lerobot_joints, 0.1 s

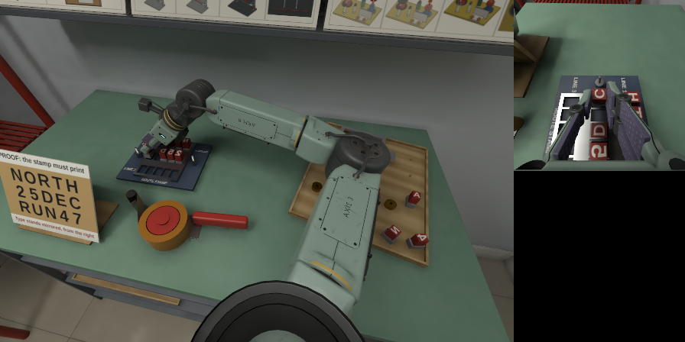R joints 22 85 -84 104 -84 51 -13, 654 421 870, -2 72 -69, 100 3 0, 21. Torso joints 610. Base. Head 12 49. Camera 232 16 1336, 64 14 -76, 21 -98 0
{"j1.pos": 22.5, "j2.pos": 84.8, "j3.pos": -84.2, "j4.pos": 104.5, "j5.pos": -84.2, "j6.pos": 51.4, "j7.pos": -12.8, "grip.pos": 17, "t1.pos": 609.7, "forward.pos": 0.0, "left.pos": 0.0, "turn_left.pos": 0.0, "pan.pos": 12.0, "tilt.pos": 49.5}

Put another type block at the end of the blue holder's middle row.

{"j1.pos": 22.5, "j2.pos": 84.2, "j3.pos": -85.1, "j4.pos": 104.4, "j5.pos": -85.0, "j6.pos": 50.8, "j7.pos": -12.9, "grip.pos": 13, "t1.pos": 609.7, "forward.pos": 0.0, "left.pos": 0.0, "turn_left.pos": 0.0, "pan.pos": 12.1, "tilt.pos": 49.4}
